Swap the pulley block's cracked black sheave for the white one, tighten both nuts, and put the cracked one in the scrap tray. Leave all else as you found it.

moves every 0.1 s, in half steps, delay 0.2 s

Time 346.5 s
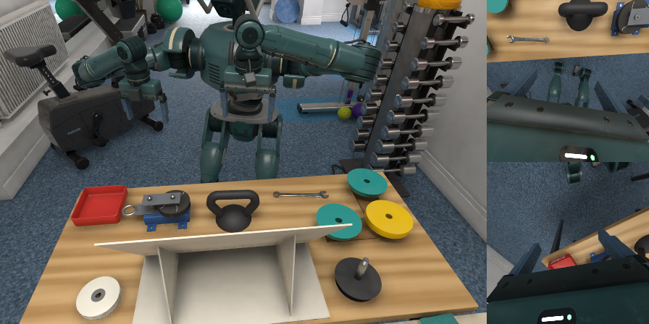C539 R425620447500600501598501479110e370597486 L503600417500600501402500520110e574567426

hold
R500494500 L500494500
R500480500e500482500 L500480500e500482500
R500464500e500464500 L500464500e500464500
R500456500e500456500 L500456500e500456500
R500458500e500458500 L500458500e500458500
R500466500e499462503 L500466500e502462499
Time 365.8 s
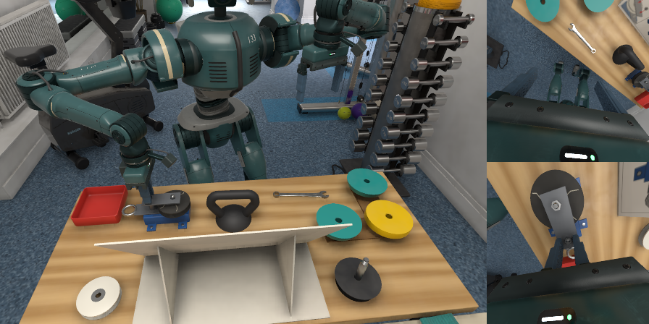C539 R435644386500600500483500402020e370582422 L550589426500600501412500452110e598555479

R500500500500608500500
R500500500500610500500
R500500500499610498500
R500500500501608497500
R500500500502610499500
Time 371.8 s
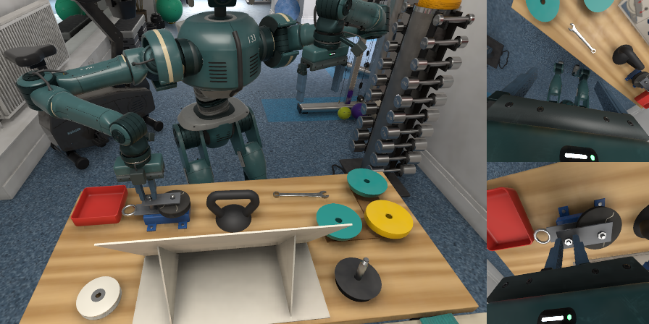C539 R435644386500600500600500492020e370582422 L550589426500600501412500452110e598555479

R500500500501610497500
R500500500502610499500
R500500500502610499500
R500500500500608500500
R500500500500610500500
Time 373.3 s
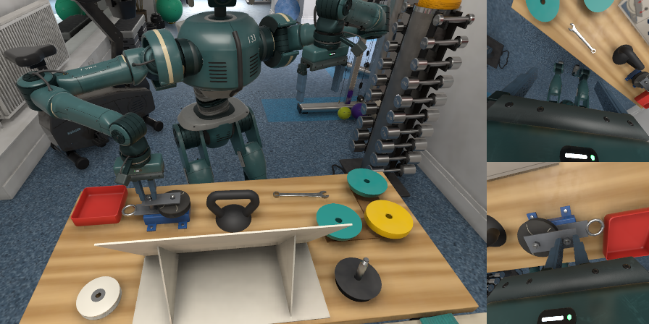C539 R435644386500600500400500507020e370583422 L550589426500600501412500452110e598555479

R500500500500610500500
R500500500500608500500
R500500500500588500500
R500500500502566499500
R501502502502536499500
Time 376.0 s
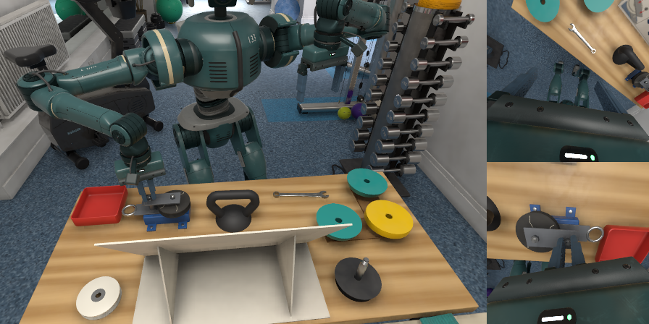C539 R435644385500600499417500444012e370583422 L550589426500600501412500452110e598555479

R497500502499390503500
R497500502499390503500
R496500500499390503500
R496500500499388503500
R496500500499390503500
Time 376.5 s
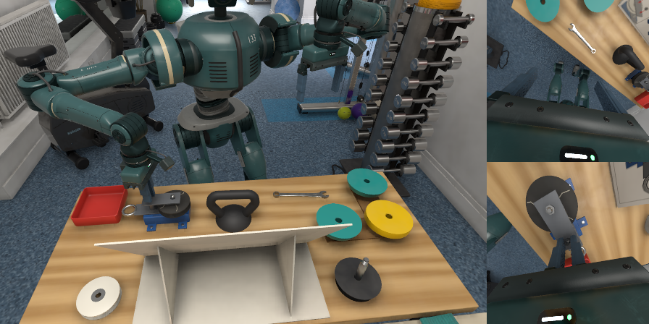C539 R436644386500600500506500400012e370583422 L550589426500600501412500452110e598555479

R496500500499390503500
R496500500498388501500
R496500500498388501500
R496500500499390503500
R497500499499390503500
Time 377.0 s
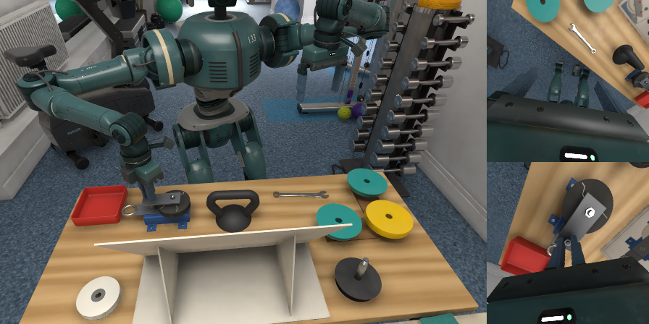C539 R435644386501600500590499455012e370582423 L550589426500600501412500452110e598555479

R497500499499390503500
R497500499498394501500
R497500499498410501500
R497500499499434503514
R497500499499464503508
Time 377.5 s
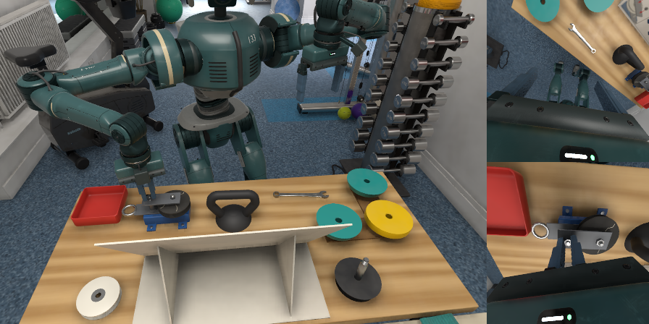C539 R435644386501600500589499545012e370582422 L550589426500600501412500452110e598555479

R500500500500488500500
hold
R502500499500508500500
R500500500500546500500
R500500500500588500500
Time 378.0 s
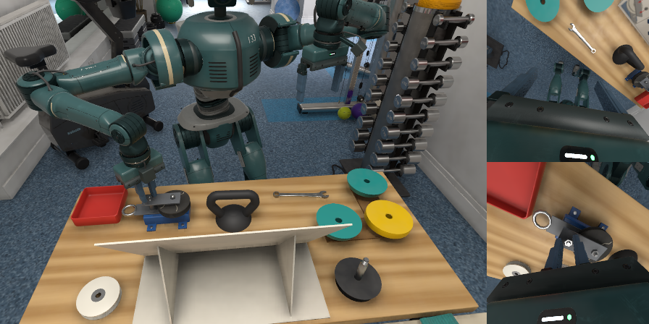C539 R435644386500600500571500570020e370583422 L550589426500600501412500452110e598555479

R500500500500606500500
R500500500501610497500
R500500500501610497500
R500500500502608499500
R500500500502610499500
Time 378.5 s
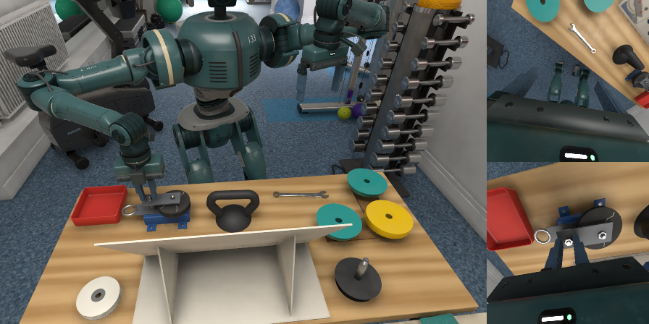C539 R435644386500600500600500492020e370582423 L550589426500600501412500452110e598555479

R500500500500610500500
R500500500500610500500
R500500500502610499500
R500500500502610499500
R500500500500608500500
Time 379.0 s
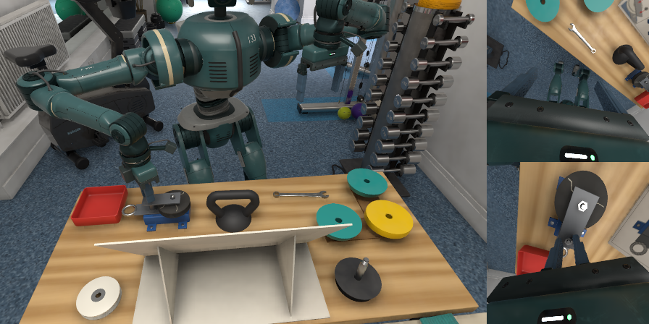C539 R435644386500600500543500410020e370582422 L550589426500600501412500452110e598555479

R502500499500610500500
R500500500502610499500
R500500500502610499500
R500500500500610500500
R500500500500610500500
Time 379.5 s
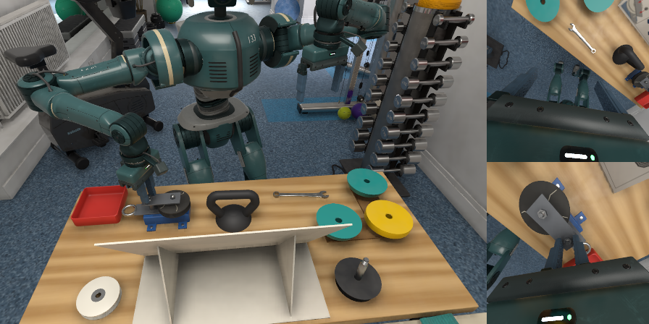C539 R435644386500600501444500417020e370583422 L550589426500600501412500452110e598555479

R500500500500608500500
R500500500500610500500
R500500500502610499500
R500500500502610499500
R500500500500610500500
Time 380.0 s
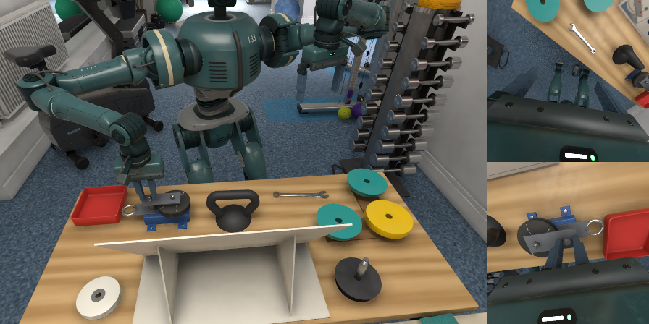C539 R435644386500600500400500507020e370583422 L550589426500600501412500452110e598555479

R500500500500610500500
R500500500500606500500
R500500500500590500500
R501500502502566499500
R500500500502536499500
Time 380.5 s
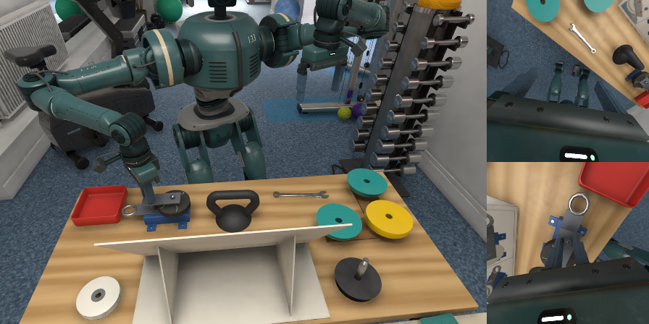C539 R435644386500600500453500588020e370583422 L550589426500600501412500452110e598555479

hold
R500500500
hold
R500500500500500500480
hold
hold
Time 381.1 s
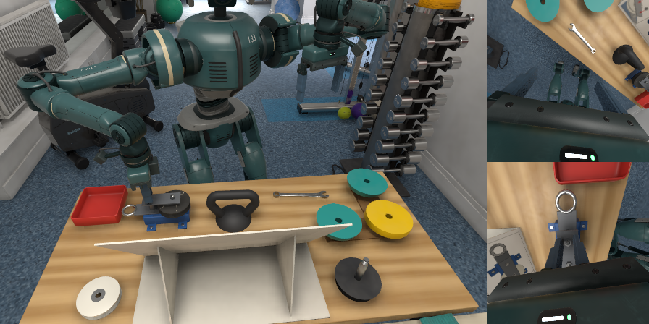C539 R435644386500600500474500597020e370583422 L550589426500600501412500452110e598555479

hold
R501500502500492500500
R501500502498456501500
R501500502498418501500
R501500502500400500500
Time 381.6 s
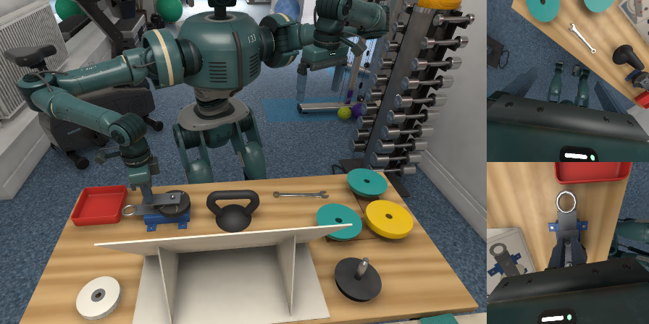C539 R435644385500600500468500595012e370583422 L550589426500600501412500452110e598555479

R499500503500396500500
R499500503500394500500
R499500503500396500500
R499500503501394502500
R498500504501396502500
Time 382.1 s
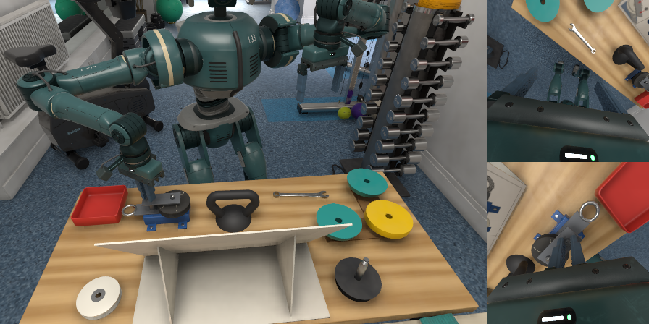C539 R435644385500600500405500530012e370583422 L550589426500600501412500452110e598555479

R498500504500396500500
R498500504498394501500
R498500504499394503500
R495500503501396502500
R495500503501396502500
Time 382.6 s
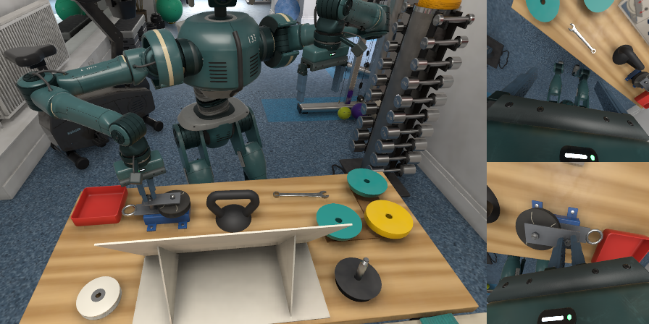C539 R436644385501600499422500437012e370583422 L550589426500600501412500452110e598555479

R495500503499396503500
R495500503499396503500
R494500501499396503500
R494500501499396503500
R494500501499396503500
